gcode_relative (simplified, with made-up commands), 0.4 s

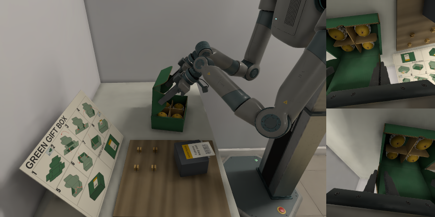R 597 -135 159, 65 -15 -74, 21 98 0, 26. L 637 64 166, 68 -11 -72, 16 99 0, 2. Base. Camera 635 897 689, 0 -83 -56, -100 1 -1

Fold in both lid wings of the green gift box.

T1 G91 G1 X-20.4 Y3.4 Z-18.6 A-3.4 B-16.6 C-0.3 S19.9
T2 G91 G1 X-20.5 Y4.9 Z-18.4 A-3.3 B-16.6 C0.7 S3.9
